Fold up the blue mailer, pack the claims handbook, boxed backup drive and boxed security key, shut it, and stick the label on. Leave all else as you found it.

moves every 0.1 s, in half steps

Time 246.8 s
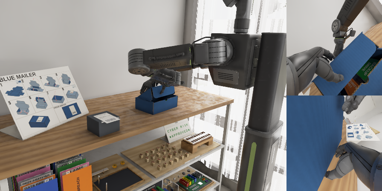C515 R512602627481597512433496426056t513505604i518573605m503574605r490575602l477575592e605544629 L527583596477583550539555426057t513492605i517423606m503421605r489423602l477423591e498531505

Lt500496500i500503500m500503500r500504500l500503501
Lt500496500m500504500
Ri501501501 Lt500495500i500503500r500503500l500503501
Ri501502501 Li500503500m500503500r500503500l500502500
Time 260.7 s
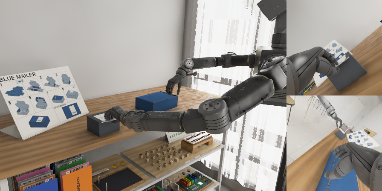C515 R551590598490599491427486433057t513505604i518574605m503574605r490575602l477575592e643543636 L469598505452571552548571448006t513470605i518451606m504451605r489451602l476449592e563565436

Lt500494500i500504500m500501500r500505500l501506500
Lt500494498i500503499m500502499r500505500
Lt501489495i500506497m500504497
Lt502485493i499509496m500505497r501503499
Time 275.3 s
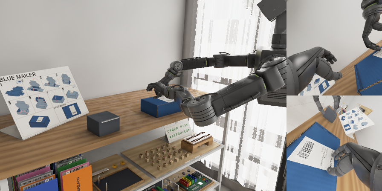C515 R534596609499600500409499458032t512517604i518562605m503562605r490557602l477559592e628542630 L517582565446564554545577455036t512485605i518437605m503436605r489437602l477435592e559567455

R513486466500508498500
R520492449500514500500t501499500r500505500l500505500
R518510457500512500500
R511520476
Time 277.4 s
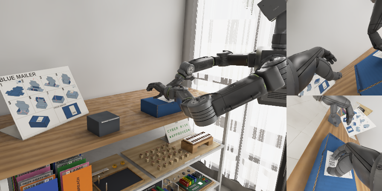C515 R547596591499600500406499465032t512517604i517562605m504562605r490562602l477564592e634540633 L517582565446564555545577455036t512485605i518437605m503436605r489437602l477435592e559567455

hold
R502508498t500500501m500501501
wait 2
Rm500502501
Rt501499500
R506496502t501496500i500503500m500505501r500503500l500503500 L500496496
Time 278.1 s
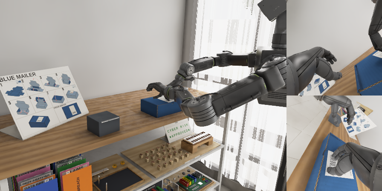C515 R547597591499600500406499465032t512517605i517562605m503561605r490562602l477564592e634540633 L517582565446564555545577455036t512485605i518437605m503436605r489437602l477435592e559567456

R520460511t501495500m500506501 L498488488
R537420525t501495500i500503500m500507501r500503500l500503500 L497478478
R560400540t500496500i500504500m500505500r500504500l500504500 L497470472e493474476
R580404553m500502499 L497468470
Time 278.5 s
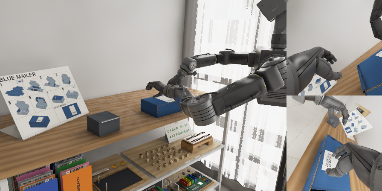C515 R552587595499600500406499465042t513512605i517565605m503568606r490566602l477568592e641536636 L516579563446564554545577455036t512485605i518437605m503436605r489437602l477435592e558565453

R594422564t500496500i500505500m500503499r500505500l500503500 L495470470
R599436570m500502500l500503500 L493470472
R605446574t500494500i500506500m500505500r500506500l500505500 L493470472
R607454574t500497500i500503500m500502500r500503500l500503500 L495470472
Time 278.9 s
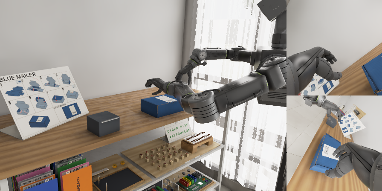C515 R568575606499600500406499465050t513508605i518571605m503571605r490571602l477573592e661533640 L515574558446564555545577455036t512485605i518437605m503436605r489437602l477435592e557561448

R607460574t500494500i500506500m500505500r500506500l500503500 L495470470
R594468564m500504500l500503499 L495474474
R562478542 L495482482
Ri500501500l500502499 L498490490
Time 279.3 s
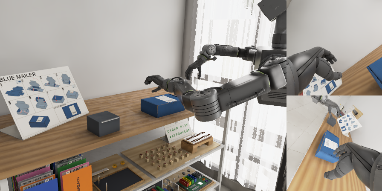C515 R585569617499600500406499465061t513503605i518576605m503576605r489577602l477576591e679532639 L514570554446564554545577455036t512485605i518437605m503436605r489437602l477435592e557558444

R508496504
hold
hold
hold
hold
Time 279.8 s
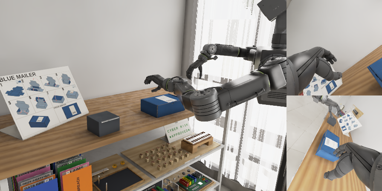C515 R586569618500600500406499465061t513502605i518576605m503576605r489577602l477575591e680532638 L514569553446564554545577455036t512485605i518437605m503436605r489437602l477435592e557558443

L502498496
R502498500 L502498496
hold
L502498496
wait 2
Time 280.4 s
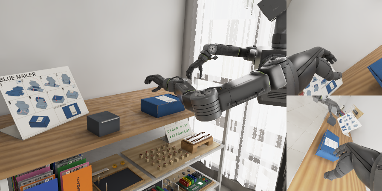C515 R586569618500600500406499465061t513502605i518576605m503576605r489577602l477575591e680532638 L514569553446564554545577455036t512485605i518437605m503436605r489437602l477435592e557558443

hold
hold
hold
hold
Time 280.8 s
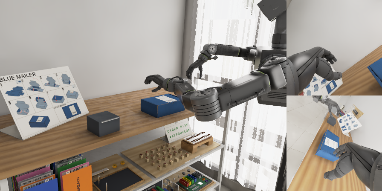C515 R586569618500600500406499465061t513502605i518576605m503576605r489577602l477575591e680532638 L514569553446564554545577455036t512485605i518437605m503436605r489437602l477435592e557558443

L502498498
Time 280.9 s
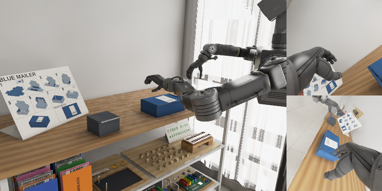C515 R586569618500600500406499465061t513502605i518576605m503576605r489577602l477575591e680532638 L514569553446564554545577455036t512485605i518437605m503436605r489437602l477435592e557558443

done
